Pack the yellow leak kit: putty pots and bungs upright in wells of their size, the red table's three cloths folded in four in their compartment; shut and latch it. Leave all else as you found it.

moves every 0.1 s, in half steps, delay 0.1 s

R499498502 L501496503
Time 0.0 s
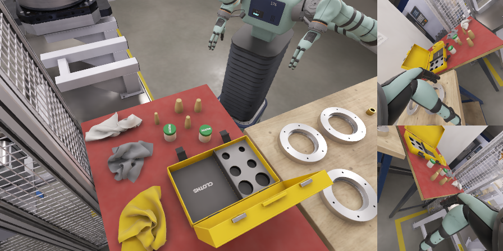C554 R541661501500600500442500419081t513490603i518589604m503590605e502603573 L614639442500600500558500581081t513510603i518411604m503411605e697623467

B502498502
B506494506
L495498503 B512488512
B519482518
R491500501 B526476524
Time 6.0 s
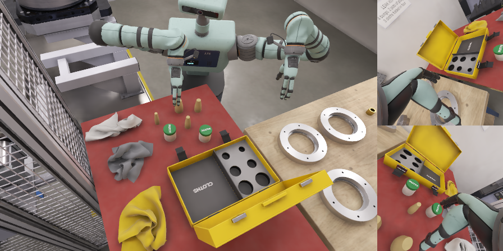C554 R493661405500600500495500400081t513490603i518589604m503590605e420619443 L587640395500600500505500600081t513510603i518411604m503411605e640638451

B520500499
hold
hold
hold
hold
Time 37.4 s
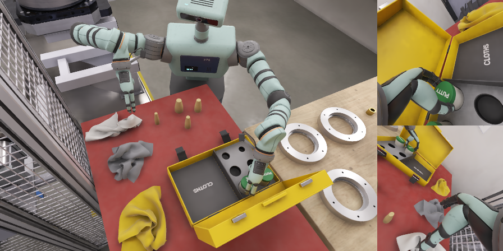C554 R452652395500600500517500401081t513490603i518589604m503590605e394630466 L557682327501600500526500597045t513491605i518433605m504434605e597665409

hold
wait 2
L501496504
L500496506
hold
hold
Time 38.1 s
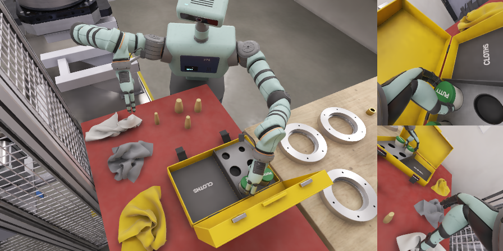C554 R452652395500600500517500401081t513490603i518589604m503590605e394630466 L557682327501600500526500597045t513491605i518433605m504434605e597665409

hold
Lt500491499i500505499m500504499
Lt500499500i500500501m500501500
Lt500501500i500499500m500499500
Lt500502500i500498500m500498500
Lt500502500i500498500m500498500
Lt500503500i500497500m500497500
Lt500504500i500495500m500493500
Lt500502500
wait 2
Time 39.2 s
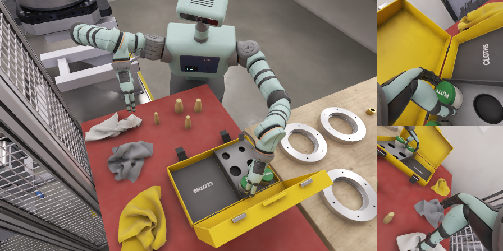C554 R452652395500600500517500401081t513490603i518589604m503590605e394630466 L557682327501600500526500597058t513496605i518426606m503425606e597665409

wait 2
L501482503
L501464504
L498444506
L494432511
L481440532500504500500
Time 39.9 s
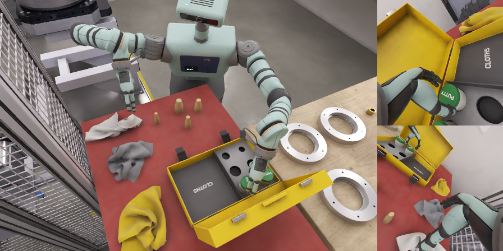C554 R452652395500600500517500401081t513490603i518589604m503590605e394630466 L556674327500600500526500597058t513496605i518426606m503425606e595659409

L467456557500506500500
L459474571500508500500
L454490578502508501500
L450498578502508501500
L450498578502508501500
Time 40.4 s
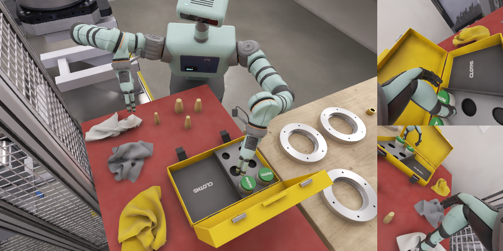C554 R452652395500600500517500401081t513490603i518589604m503590605e394630466 L546666344500600499531501595058t513496605i518426606m503425606e600659410

L451498581502510501500
L451498581502510501500
L451498581502508501500
L449498580502508501500e490496497
L450498578502510501500e485496495
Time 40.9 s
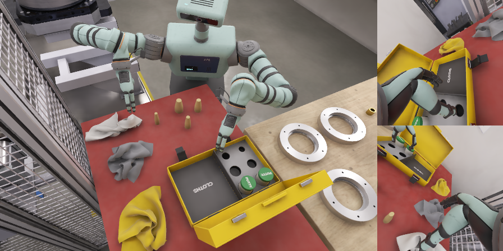C554 R452652395500600500517500401081t513490603i518589604m503590605e394630466 L532666365501600499539501592058t513496605i518426606m503425606e601658410

L450498578502510501500e483488495
L451498581502508501500e480482496
L451498581504508501500e477482495
L451496581502508501500e470480495
L452498579502508501500
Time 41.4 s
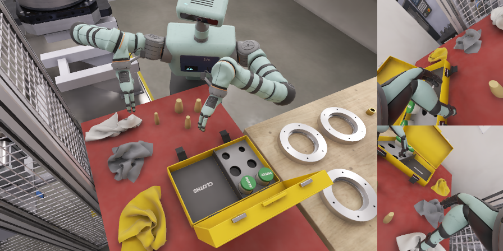C554 R452652395500600500517500401081t513490603i518589604m503590605e395630466 L518666386500600499546500589058t513496605i518426606m503425606e595652409

L450498578502510501500
L450498578502510501500
L452496579502508501500
L452496579500508500500e451476497
L452498579500508500500
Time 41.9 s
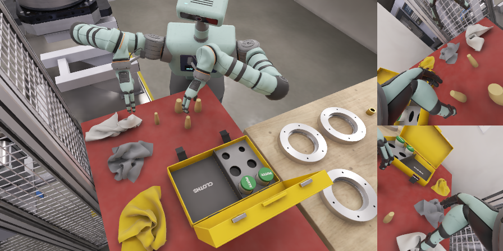C554 R452653395500600500517500401081t513490603i518589604m503590605e395630466 L504666407501600500553500585058t513496605i518426606m503425606e583643409

L455500574502508501500
L467514557501506503500
L483532534501504503500
L495534517
L501528504500502500500e496532492
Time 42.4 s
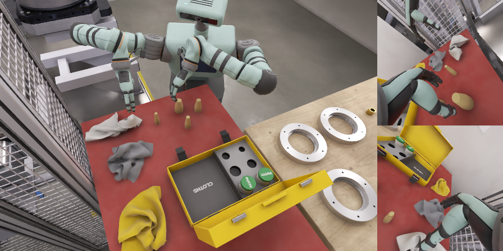C554 R452652395500600500517500401081t513490603i518589604m503590605e395630466 L494671422500600500557500582058t513496605i518426606m503425606e574641409

L502514501e497526495
L501502503
hold
hold
hold
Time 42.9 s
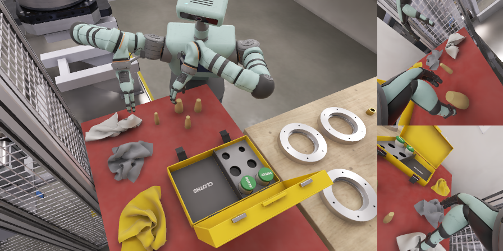C554 R452652395500600500517500401081t513490603i518589604m503590605e395629466 L494674422500600500558500582058t513496605i518426606m503425606e574644408

hold
L504498501
L504498501
hold
L502496501
hold
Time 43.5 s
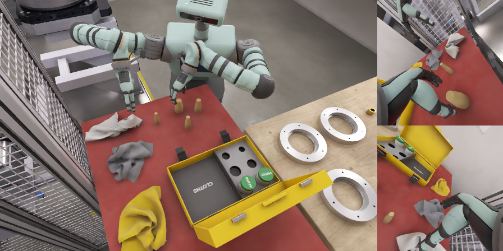C554 R452652395500600500517500401081t513490603i518589604m503590605e395630466 L494675421500600500558500582058t513496605i518426606m503425606e574644408

hold
L503504503
L503512503
L501518503
L501524503
L501526503
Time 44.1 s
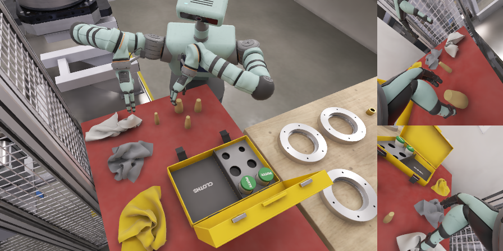C554 R452652395500600500517500401081t513490603i518589604m503590605e395630466 L494678421500600500558500582058t513496605i518426606m503425606e574647408

L503522503
L503518503
L503512503
L501504503
hold
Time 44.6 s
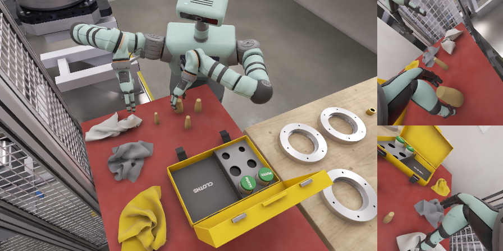C554 R452652395500600500517500401081t513490603i518589604m503590605e395630466 L494684421500600500558500582058t513496605i518426606m503425606e574650407

hold
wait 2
Lt500496500i500504500m500505500
hold
Lt500496500
Lt500496500i500504500m500505500
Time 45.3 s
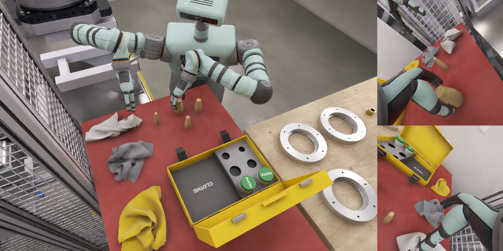C554 R452652395500600500517500401081t513490603i518589604m503590605e395630466 L494684421500600500558500582051t513493605i518429606m503429606e574650407

Lt500496500i500504500m500505500
Li500504500m500506500
Lt500496500i500505500m500506500
Lt500496500i500505500m500506500
Lt500496500i500506500m500506500
